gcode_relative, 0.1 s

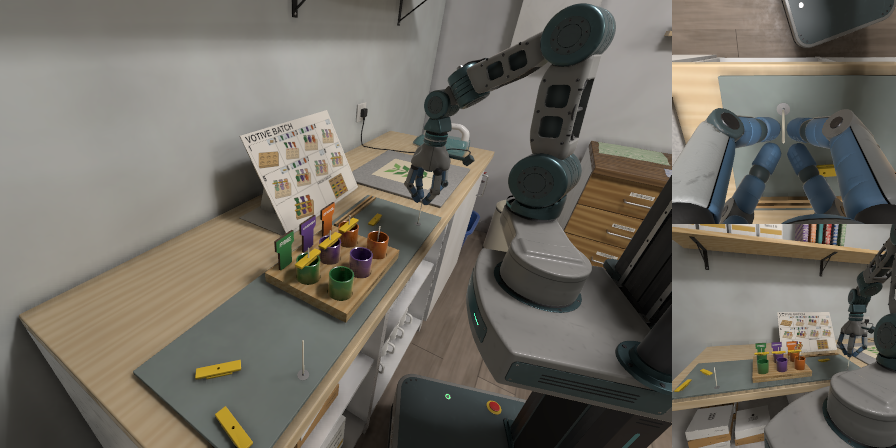R 282 -321 106, 0 1 -100, 90 43 0, 18, tips 0 -18 157, 17 0 158, 0 18 157, -18 0 157. Camera 357 580 520, 17 -84 -52, -97 -23 5

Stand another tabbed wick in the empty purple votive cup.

G91 G1 X-0.1 Y0.0 Z-2.6 A0.0 B0.0 C0.0 S9.8
M100 (thumb) 0.0 1.1 0.0
M100 (index) -1.2 0.0 0.0
M100 (middle) 0.0 -1.0 0.0
M100 (ring) 1.2 0.0 0.0
